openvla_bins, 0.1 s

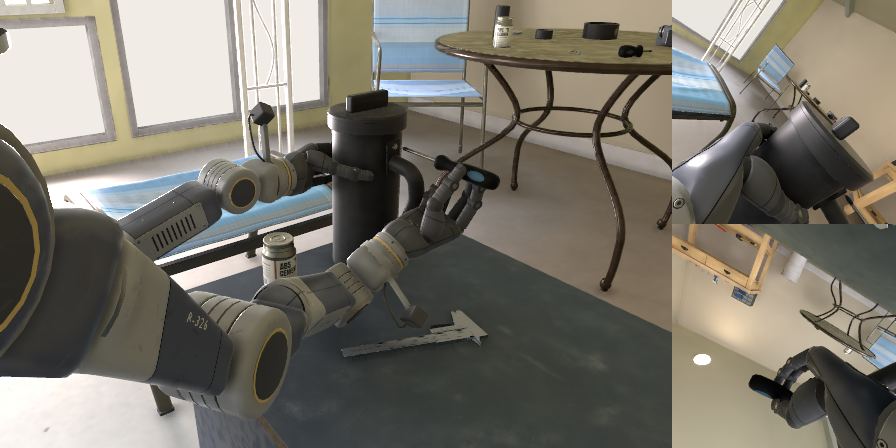R 178 -65 740, 39 -86 -33, 73 7 68, 16, tips 15 29 124, 25 59 125, 7 60 125, -10 43 56, -22 42 51. L 40 -99 895, 98 7 18, 13 41 -90, 96, tips 15 10 122, 21 -110 121, 4 -110 122, -12 -110 120, -28 -106 101. Camera 467, 0 -91 -42

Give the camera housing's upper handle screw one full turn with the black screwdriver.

128 128 128 128 128 128 1 128 128 128 128 128 128 128 128 128 128 128 128 128 128 128 128 128 128 128 128 128 241 127 127 128 128 130 129 128 130 129 128 129 128 128 129 129
